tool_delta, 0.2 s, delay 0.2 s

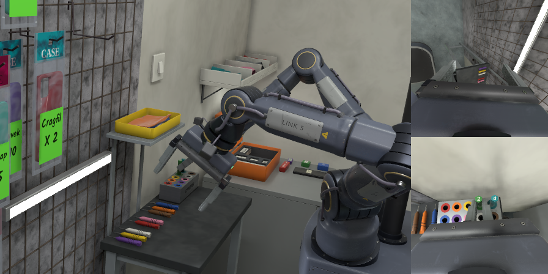R -16 627 1776, -66 72 23, 33 0 94, 12. L -6 423 1077, -45 87 22, -82 -50 28, 110. Base. Camera 713, 3 28 96, 99 -10 0

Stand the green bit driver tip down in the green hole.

R498500502500500500498 L500500500500500500500 B500500500
